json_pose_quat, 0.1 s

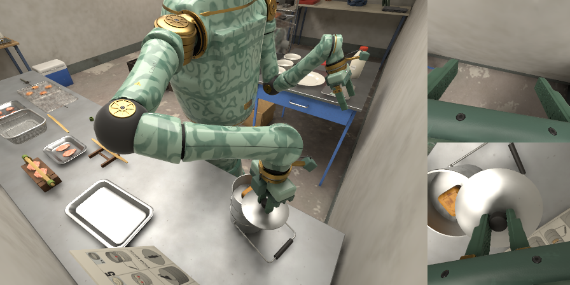R 389 -329 203, -1 0 -100, 87 -49 0, 23. L 450 215 269, 57 1 -82, 0 -100 -1, 110. Base. Camera 481 -663 699, -46 60 -66, 81 59 -2
{"right": {"position": [0.389, -0.329, 0.203], "rotation": [0.000, -0.864, -0.503, 0.004], "gripper": 0.023}, "left": {"position": [0.450, 0.215, 0.269], "rotation": [0.005, -0.955, 0.000, -0.297], "gripper": 0.110}, "base": [0.000, 0.000, 0.000]}

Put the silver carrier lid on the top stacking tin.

{"right": {"position": [0.390, -0.325, 0.204], "rotation": [0.001, -0.864, -0.503, 0.002], "gripper": 0.000}, "left": {"position": [0.450, 0.214, 0.269]}, "base": [0.000, 0.000, 0.001]}
